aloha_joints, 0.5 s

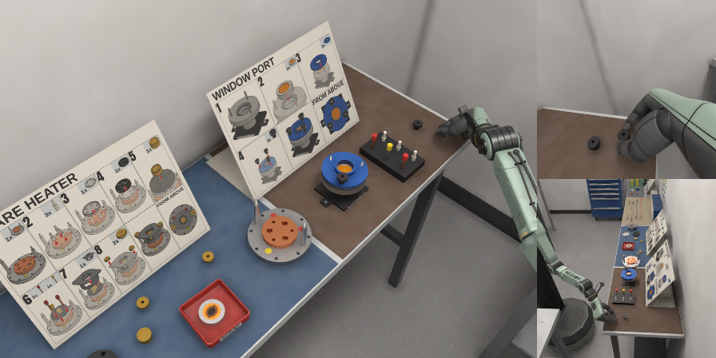R joints 24 12 89 -11 -47 72, 703 -265 916, 67 16 -72, 23 -97 0, 9, tips 20 36 148, 21 75 149, 9 54 76, -14 51 67. Torso joints 716. Camera 90 686 1899, 55 -34 -76, -53 -85 0
[0.412, 0.214, 1.547, -0.200, -0.823, 1.256, 0.08, 0.020, 0.036, 0.148, 0.021, 0.075, 0.149, 0.009, 0.054, 0.076, -0.014, 0.051, 0.067, 0.716]

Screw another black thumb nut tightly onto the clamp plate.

[0.441, 0.173, 1.500, -0.124, -0.637, 1.262, 0.00, 0.022, 0.050, 0.145, 0.023, 0.063, 0.146, 0.009, 0.054, 0.076, -0.014, 0.051, 0.067, 0.716]
